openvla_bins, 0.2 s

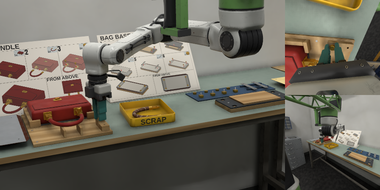R -150 75 1634, 4 96 28, 60 20 -77, 18. Base. Camera 563, -4 -96 -28

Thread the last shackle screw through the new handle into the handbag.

128 128 128 128 128 128 1 128 128 128
